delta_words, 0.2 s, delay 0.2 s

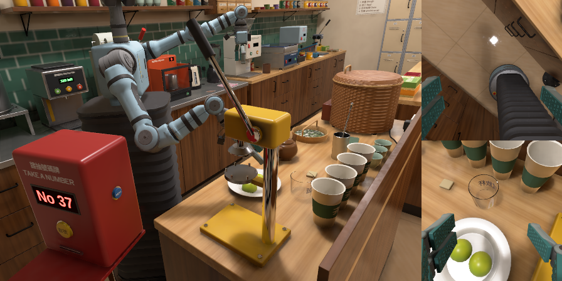R 149 419 840, 66 74 -12, -19 0 -98, 94. L 145 199 1451, 0 100 0, 5 0 -100, 120. Camera 584, -2 40 92, 100 6 0

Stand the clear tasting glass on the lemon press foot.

R right 39 up 10 away 17 tipnear 2 cw 1 tipright 7 L left 1 tipaway 0
